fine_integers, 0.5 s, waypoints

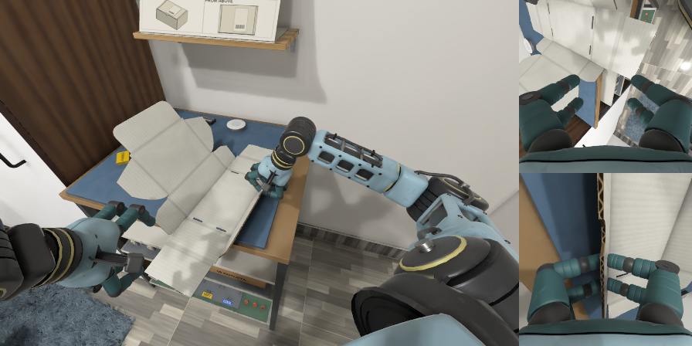R 480 -287 37, 32 20 -93, 77 51 38, 0, tips 19 -5 108, 19 7 107, -19 6 108, -19 -6 107. L 402 31 154, 41 -38 -83, -60 57 -56, 65, tips 19 40 125, 19 -41 124, -19 -41 124, -19 41 125. Base. Head -33 43. Camera 122 -46 506, 61 -40 -68, -54 -84 0
47977,-28651,3662,13763,25644,5013,0,1857,-536,10769,1857,683,10722,-1857,641,10756,-1857,-595,10725,40199,3118,15406,-11093,25703,-7796,6487,1857,4047,12506,1857,-4060,12424,-1857,-4063,12429,-1857,4093,12484,0,0,0,-5749,7523

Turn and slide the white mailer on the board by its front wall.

43804,-19705,3576,19572,20650,4045,0,1857,723,9583,1857,-1073,8944,-1857,-1156,9053,-1857,1102,9128,40236,3131,15380,-11093,25703,-7793,6509,1857,4026,12504,1857,-4011,12411,-1857,-4014,12415,-1857,4121,12461,-4,-11,1,-5747,7523
